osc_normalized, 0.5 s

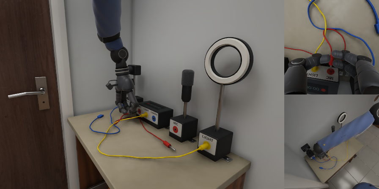R 832 161 41, 11 -11 -99, -2 99 -12, 4, tips 0 -15 159, 15 9 161, -15 14 160. Base. Camera 478 -466 304, 55 80 -23, 83 -56 2

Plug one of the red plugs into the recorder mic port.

[0.076, -0.002, 0.001, 0.000, 0.000, 0.000, 1.00, 0.000, 0.000, 0.000, 0.000, 0.000, 0.000, 0.000, 0.000, 0.000, 0.000, 0.000, 0.000]
